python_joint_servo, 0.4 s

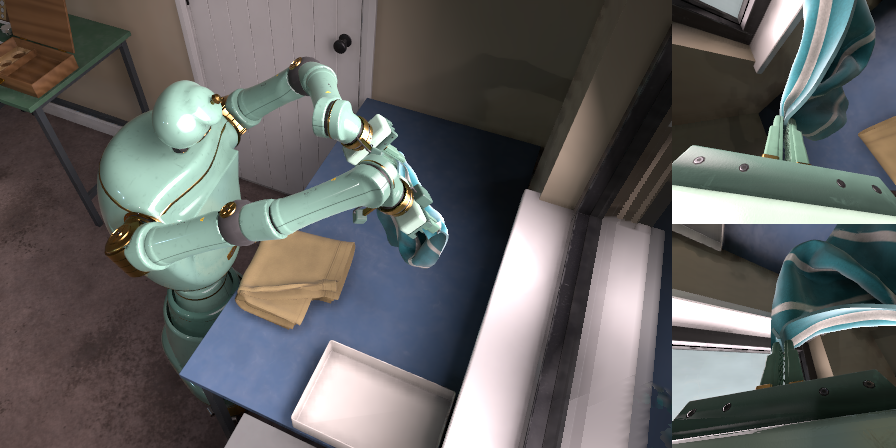R joints 128 -1 -83 16 -108 97 -42, 702 -77 514, 53 35 -77, -55 83 0, 4. L joints 138 4 -95 65 127 -132 42, 591 83 515, 60 39 -70, -59 -38 -71, 5. Torso joints 298. Base. Camera 734 -777 1338, -20 60 -77, 95 32 0
right.servo_j([2.235, -0.023, -1.452, 0.271, -1.882, 1.696, -0.737])
right.gripper.move(0.004)
left.servo_j([2.405, 0.077, -1.656, 1.126, 2.225, -2.303, 0.731])
left.gripper.move(0.005)
torso.move(0.298)
base.move(0.000, 0.000, 0.000)

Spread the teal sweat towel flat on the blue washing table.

right.servo_j([2.254, -0.058, -1.554, 0.195, -1.770, 1.697, -0.786])
right.gripper.move(0.000)
left.servo_j([2.411, 0.075, -1.655, 1.116, 2.232, -2.307, 0.732])
left.gripper.move(0.004)
torso.move(0.296)
